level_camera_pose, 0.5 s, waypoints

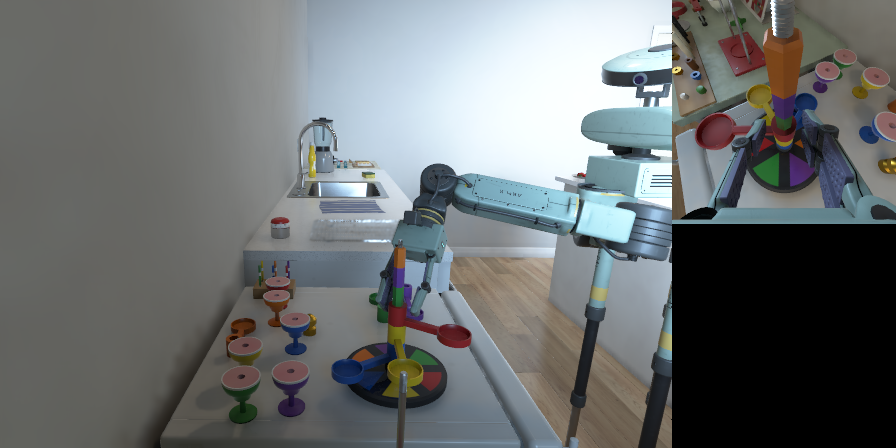R 112 304 659, -36 71 -61, -86 1 51, 45. Base. Camera 1292, 0 25 97, 100 0 0
R528576415464571439414501551045 B500500500

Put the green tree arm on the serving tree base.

R532571430
